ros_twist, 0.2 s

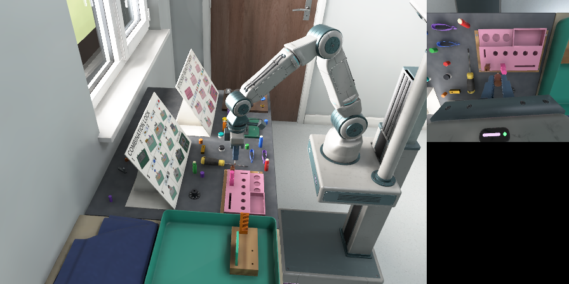R 502 183 165, 1 0 -100, -8 100 0, 16. Base. Camera 492 1189 1005, 7 -79 -61, -100 -9 0

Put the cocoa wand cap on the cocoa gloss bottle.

twist: {linear: {x: 0.019, y: -0.078, z: -0.030}, angular: {x: 0.00, y: 0.00, z: 0.71}}
gripper: {position: 0.000}
cmd_vel: {linear: {x: 0.000, y: 0.000}, angular: {z: 0.00}}
